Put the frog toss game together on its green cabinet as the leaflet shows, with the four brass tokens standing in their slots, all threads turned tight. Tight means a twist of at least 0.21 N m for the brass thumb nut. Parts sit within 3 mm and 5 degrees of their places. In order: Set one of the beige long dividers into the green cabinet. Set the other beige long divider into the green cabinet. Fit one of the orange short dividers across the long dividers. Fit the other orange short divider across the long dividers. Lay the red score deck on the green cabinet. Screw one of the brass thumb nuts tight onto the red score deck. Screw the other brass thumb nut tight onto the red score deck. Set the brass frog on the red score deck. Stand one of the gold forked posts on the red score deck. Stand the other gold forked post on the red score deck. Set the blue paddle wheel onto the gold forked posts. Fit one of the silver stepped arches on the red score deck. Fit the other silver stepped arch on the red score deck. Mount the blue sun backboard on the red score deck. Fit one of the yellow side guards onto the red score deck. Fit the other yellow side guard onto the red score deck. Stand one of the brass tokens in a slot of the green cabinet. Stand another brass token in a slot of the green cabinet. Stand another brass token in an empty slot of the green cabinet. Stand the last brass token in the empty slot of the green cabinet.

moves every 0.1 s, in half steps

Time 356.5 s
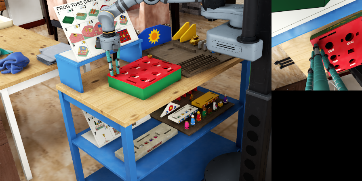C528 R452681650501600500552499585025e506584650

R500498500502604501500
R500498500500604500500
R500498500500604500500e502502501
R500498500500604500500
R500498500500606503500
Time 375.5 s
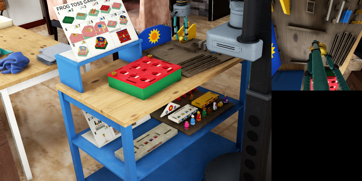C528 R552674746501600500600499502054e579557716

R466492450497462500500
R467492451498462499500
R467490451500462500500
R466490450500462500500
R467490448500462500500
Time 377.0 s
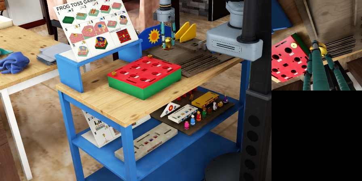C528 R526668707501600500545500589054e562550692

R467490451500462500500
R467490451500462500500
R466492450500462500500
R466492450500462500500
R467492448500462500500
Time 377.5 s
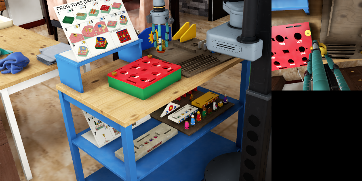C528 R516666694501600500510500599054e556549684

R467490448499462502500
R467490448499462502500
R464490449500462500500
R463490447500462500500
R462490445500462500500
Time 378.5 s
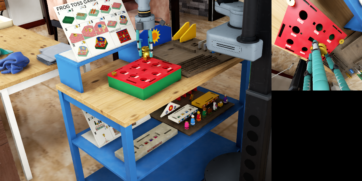C528 R497664664501600499442501581054e542551667

R469534455502464501500
R480544471499474502500
R493542489499484502500
R500526500
R503506500500498500500
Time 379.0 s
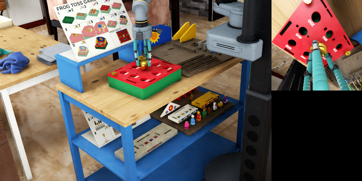C528 R493674659500600500428500570054e535558662

hold
hold
hold
hold
R500504503502498501500
R499510504
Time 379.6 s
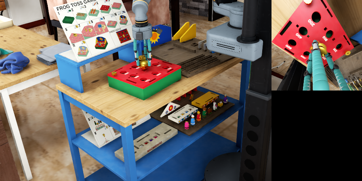C528 R493674659500600500428500569054e534558662

R499514502e502514501
R499514502502500501500
R502516501
R500516500
hold
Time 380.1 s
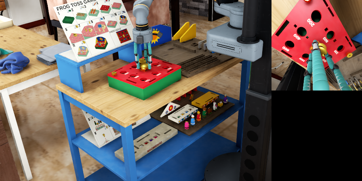C528 R493678660500600501427499569054e534562662

hold
R500504500500500500514
hold
hold
hold
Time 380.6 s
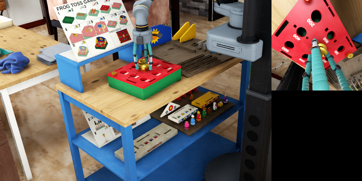C528 R493679660500600501427499569068e533562662

R500494500
R500470500
R502442501
R511420506500506500500
R524414514500512500500
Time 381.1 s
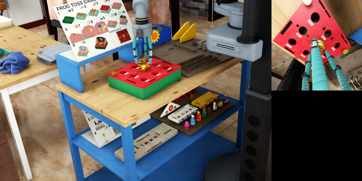C528 R494668660500600501429499570068e538555662

R549436531500518497500
R575466550500522497500
R588492557498522499500
R591504559500524500462
R589510558500526497500
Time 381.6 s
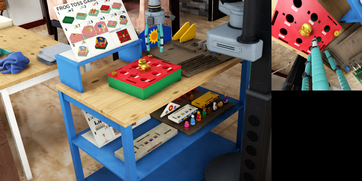C528 R513660673499600501443499582067e555544670

R588510557500526497500
R589510558498526499500
R589510558500526500500
R592510558500528500500
R589510558498528499500
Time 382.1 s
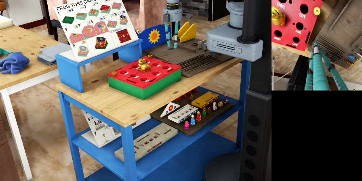C528 R537662688499600500466499594030e570540679

R589510558500528497500
R586510558501528498500e556500532
R588510557501528498500e559502532
R590508557500528500500
R589508558500528500500
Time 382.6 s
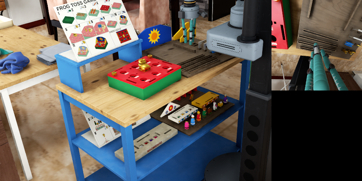C528 R558665702500600500489500599030e586539689

R588510560501528498500
R588510560501526498500
R589510558500526500500
R592510558498526499500
R591510559501526498500
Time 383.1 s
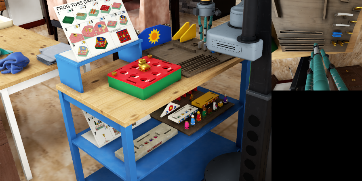C528 R585668719499600499516501599030e602541699

R586516558501524498500
R585524554501524498500
R571538546501522498500
R554550535501518498500
R529554521501512498500
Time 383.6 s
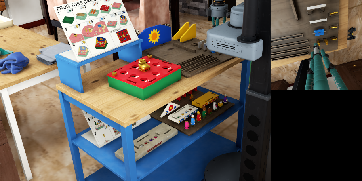C528 R605676731500600499536501593030e614548710

R510546510501506498500
R500526503503502500500
hold
R500500497
hold
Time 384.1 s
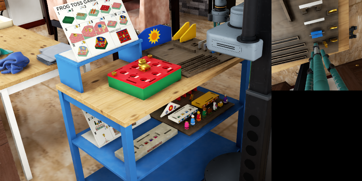C528 R606682733500600500539500592030e614553714

hold
R498510499
R498524499498502499500
R498542499
R499554502e492546519
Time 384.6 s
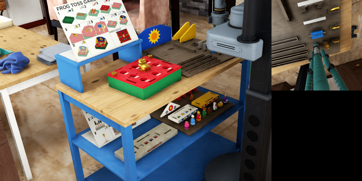C528 R606688732500600499540501592030e612557717

R500544500
R500520500
R500504500
hold
hold
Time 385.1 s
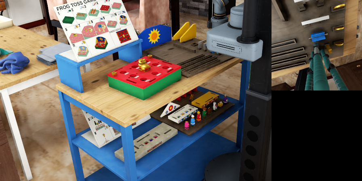C528 R606694732500600499540501592030e612562719

R500500500500500500470
hold
R500500500
hold
hold
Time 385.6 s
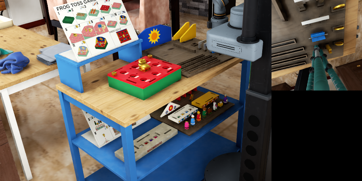C528 R606694732500600499540501592013e612562719

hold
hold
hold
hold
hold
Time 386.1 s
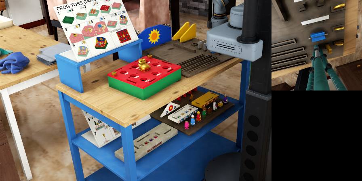C528 R606694732500600499540501592012e612562719

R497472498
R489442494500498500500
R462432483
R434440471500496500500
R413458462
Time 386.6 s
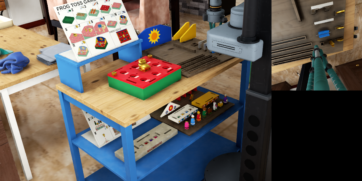C528 R596680728500600500538500593012e608551711

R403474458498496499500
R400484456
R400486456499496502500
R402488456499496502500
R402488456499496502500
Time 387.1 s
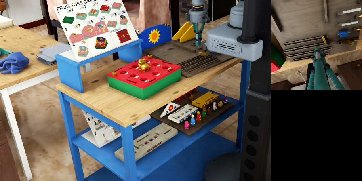C528 R570675717501600500535500594002e589547702

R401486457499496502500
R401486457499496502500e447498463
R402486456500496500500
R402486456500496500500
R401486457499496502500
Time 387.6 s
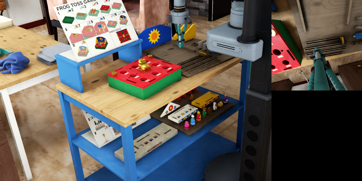C528 R543671705501600500532500595002e572547692

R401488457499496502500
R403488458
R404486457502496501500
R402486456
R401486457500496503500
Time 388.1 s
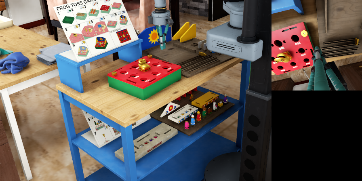C528 R517668693501600500529500596002e556549684

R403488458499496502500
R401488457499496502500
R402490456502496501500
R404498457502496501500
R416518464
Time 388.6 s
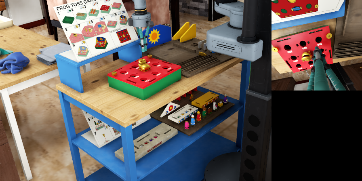C528 R491666682501600500525500597002e539556676

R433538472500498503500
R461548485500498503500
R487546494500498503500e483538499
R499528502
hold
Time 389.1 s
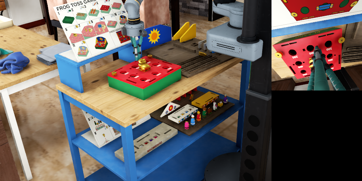C528 R484676679501600500524500597002e530566673

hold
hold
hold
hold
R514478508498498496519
